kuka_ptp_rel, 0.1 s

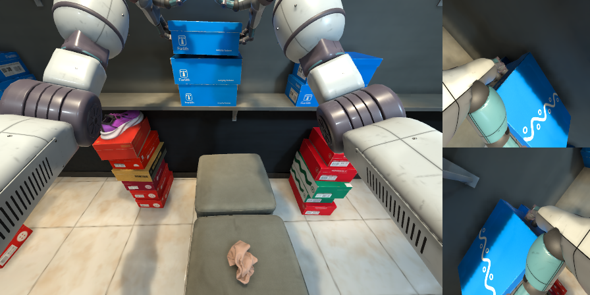R joints 126 10 -28 56 48 -78 104, 1109 -21 1097, 36 89 -29, 66 -46 -59, 119, tips 21 -44 130, 30 159 131, 6 159 131. L joints 128 14 -18 48 51 -82 86, 1114 151 1105, 28 -91 -30, -71 -41 58, 119, tips 21 44 130, 30 -159 131, 6 -160 131. Torso joints 160. Base. Head 0 38. Camera 307 0 1105, 79 0 -62, 0 -100 0

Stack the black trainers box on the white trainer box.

R: PTP_REL {A1 0.26, A2 -0.45, A3 0.08, A4 -1.87, A5 0.02, A6 0.96, A7 -1.10}
L: PTP_REL {A1 0.53, A2 -0.44, A3 0.02, A4 -2.26, A5 -0.03, A6 1.04, A7 -1.26}
L: SET_index({index_x -0.5, index_y -1.6, index_z -0.2})
